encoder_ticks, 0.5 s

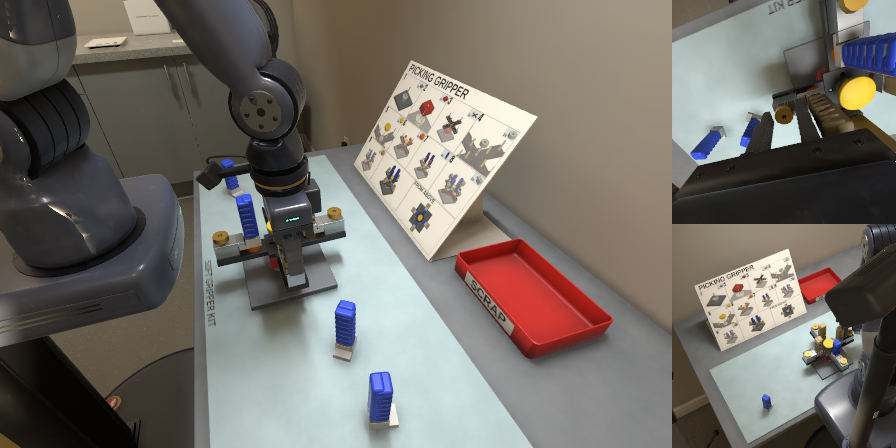R joints 21 31 120 0 28 -22, 338 -107 129, 1 0 -100, 0 100 0, 33. Torso joints 538. Base. Camera 293 -478 466, 23 76 -61, 95 -31 -3
2289,2398,3418,2052,2372,1801,33,538,0,0,2048

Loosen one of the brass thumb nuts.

2292,2398,3416,2059,2376,2451,33,538,0,0,2048
